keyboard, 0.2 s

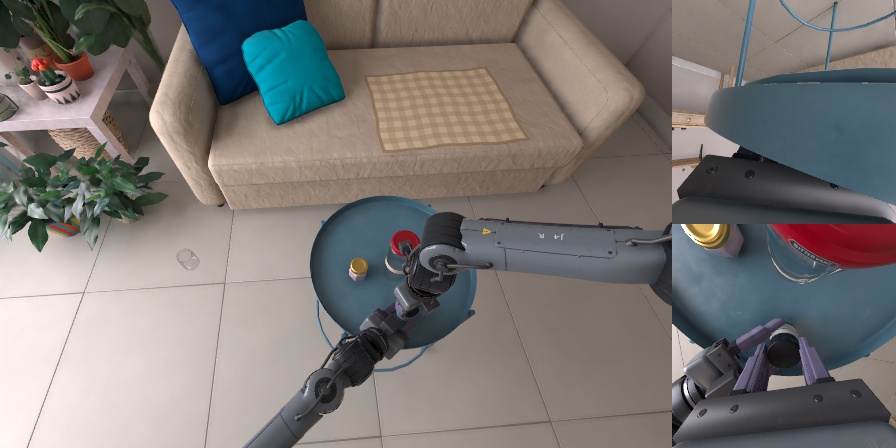R 173 717 220, 2 100 0, 89 -2 45, 42. L 172 768 218, 66 43 61, -67 -1 74, 43. Base. Head -6 58. Camera 1300, 0 85 53, 100 0 0

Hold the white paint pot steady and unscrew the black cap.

R> q22 x10 L> a1 x10
